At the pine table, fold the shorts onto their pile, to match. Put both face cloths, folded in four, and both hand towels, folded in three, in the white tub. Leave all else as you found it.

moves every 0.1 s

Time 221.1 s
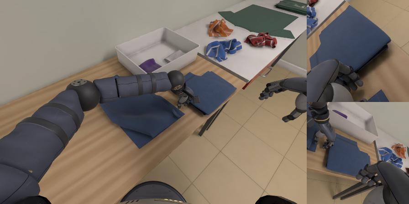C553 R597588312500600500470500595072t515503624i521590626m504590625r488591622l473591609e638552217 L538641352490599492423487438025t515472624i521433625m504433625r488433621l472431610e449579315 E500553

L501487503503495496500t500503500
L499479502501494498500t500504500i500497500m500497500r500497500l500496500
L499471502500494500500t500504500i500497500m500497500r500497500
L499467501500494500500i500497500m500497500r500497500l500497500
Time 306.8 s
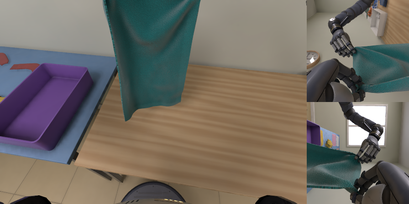C553 R528519349453556568412472462000t517543622i521559626m504554625r488550622l472552609e615551297 L475520347529560575404520521001t517456622i523439626m504441626r487448622l472446609e379538283 E500553

B500500423
B500500423
B500500426
B500500430
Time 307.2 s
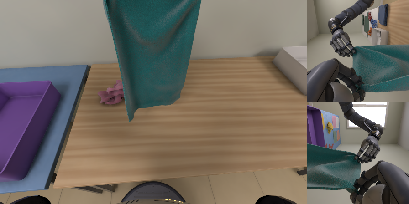C553 R528519349452556568412472462000t517543622i521559626m504554625r488550622l472552609e615551297 L475520347529560575404520521001t518456622i523439626m504441626r487449622l472446609e379538284 E500553

B500500437
B500500445
R499500500 B500500455
R498500500 B500500466
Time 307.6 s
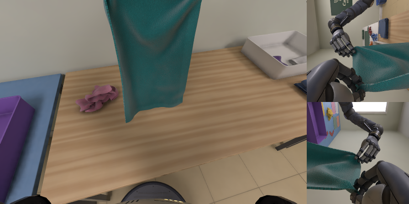C553 R528519349452556568412472461000t517543623i521559626m504554625r488550622l472552609e616551296 L475520347529560575404519521001t518455622i523439626m504441626r487449622l472446609e380538285 E500553

L498500499 B500500479
B500500491
R497500500 L497500500
Re500496500
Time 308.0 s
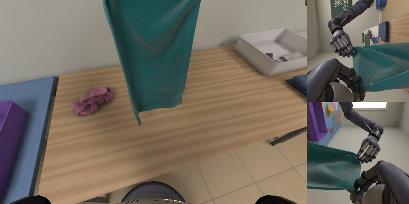C553 R527519349452556568412472461000t517543623i521559626m504554625r488550622l472552609e617551294 L474520347529560575404520521000t518455622i523439626m504441626r487449622l472446609e381538287 E500553

hold
hold
hold
R501500499500499501500 L499500500501502498500
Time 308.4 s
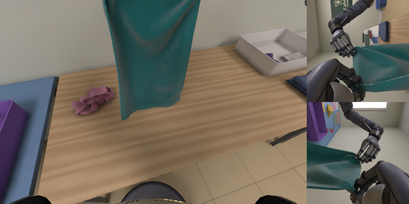C553 R527519349452556568412472461000t517543623i521559626m504554625r488550622l472552609e617551294 L474520347529559575404520522000t518455622i523439626m504441626r487449622l472446609e381538287 E500553

R501500499501498502500 L498501500501505496500
R501500500502497502500 L496501500501508495500
R502500500502496503500 L496501500502509494500
R502500500501495503500 L496501500502510492500
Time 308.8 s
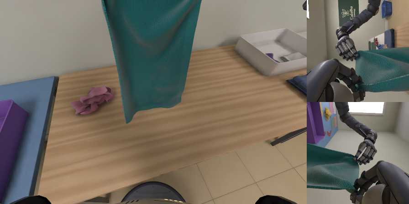C553 R528519349447552567415470456000t517543622i521559626m504554625r488550622l472552609e617554294 L474520347543555572410527533000t518455622i523439626m504441627r487449622l472446609e379543286 E500553

R502500500501495503500 L497501500502510492500
R502500499502495503500 L497501500503510493500
R502501499502495504500 L496501500503510493500t501478489
R503500499502495504500 L497501500502510493500
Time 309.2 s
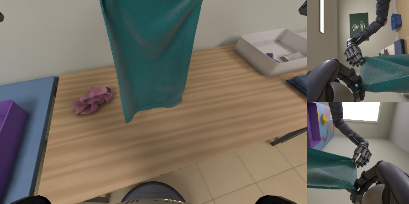C553 R528519349439547564421466449000t517543622i521559626m504554625r488550622l472552609e616557294 L472520347559546566419535547000t518455622i523438626m504441627r487449622l472446609e379551286 E500553

R503500500502495503500 L497502501502510493500
R502500500502495503500t502525488 L497502501502510493500
R502501499501495503500 L496502500502510492500
R502500499501495503500 L497502500502511492500
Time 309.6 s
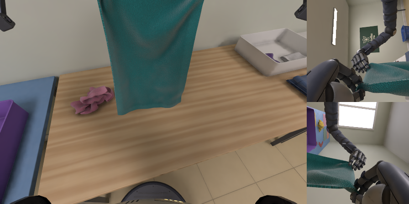C553 R529519348433543560426465443000t517543623i521559626m504555625r488550622l472552609e615561295 L472520347571538559430541558000t518454621i523438627m504441627r487449622l472446609e381558288 E500553

R502500499502496503500m500492496 L497501501502510493500
R502501500501497503500i499479492r500499500 L498501501502508495500
R502500500501497502500 L499501500501505497500e508511507
Rm501491496l500499500 L499500499500503498500l500501500
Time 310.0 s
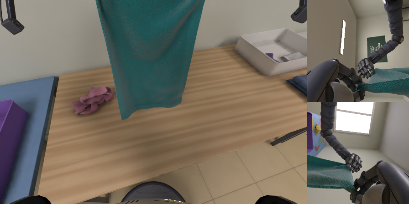C553 R530519348428539557430463439000t518543623i522559626m504555625r488549622l472552609e614563296 L471521347581530551441545567000t518454621i523438627m504441627r487449622l472446609e384564292 E500553

hold
Rt501526487 L500500500500500500500
hold
hold
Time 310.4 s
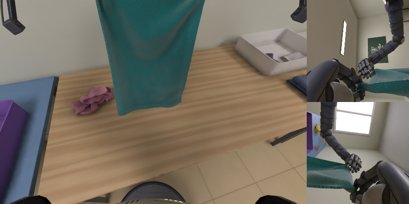C553 R530519348428539557431463438000t518543623i522559627m504554625r488549622l472551609e614563296 L471521347581530550442545568000t518454621i523438627m504441627r487449622l472447609e385565292 E500553

hold
hold
hold
hold
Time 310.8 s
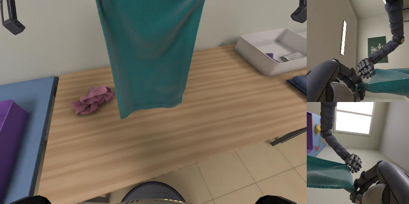C553 R530519348428539557431463438000t518543623i522559627m504554626r488549622l472551609e614563296 L471521347581530550442545568000t518454621i523438627m504441627r487449622l472447609e385565292 E500553

hold
hold
hold
hold
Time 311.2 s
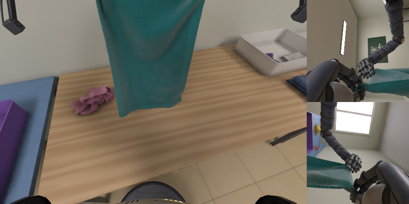C553 R530519348428539557431463438000t518543623i522559627m504554626r488549622l472551609e614563296 L471521347581530550442545568000t518454621i523438627m504441627r487449622l472447609e385565292 E500553

hold
hold
hold
hold
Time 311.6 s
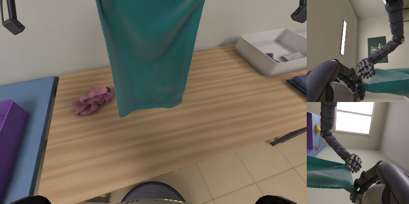C553 R530519348428539557431463438000t518543623i522559627m504554626r488549622l472551609e614563296 L471521347581530550442545568000t518454621i523438627m504441627r487449622l472447609e385565292 E500553

hold
hold
hold
hold
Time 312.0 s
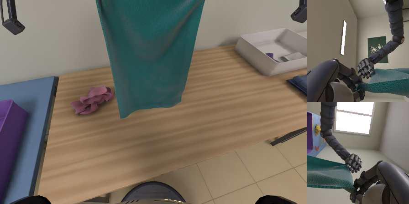C553 R530519348428539557431463438000t518543623i522559627m504554626r488549622l472551609e614563296 L471521347581530550442545568000t518454621i523438627m504441627r487449622l472447609e385565292 E500553

hold
hold
hold
hold
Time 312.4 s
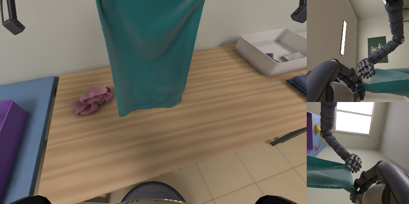C553 R530519348428539557431463438000t518543623i522559627m504554626r488549622l472551609e614563296 L471521347581530550442545568000t518454621i523438627m504441627r487449622l472447609e385565292 E500553

hold
hold
hold
hold
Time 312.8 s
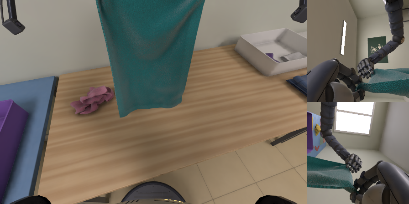C553 R530519348428539557431463438000t518543623i522559627m504554626r488549622l472551609e614563296 L471521347581530550442545568000t518454621i523438627m504441627r487449622l472447609e385565292 E500553

hold
hold
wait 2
R499506506 L500505506
R499513512 L500512513
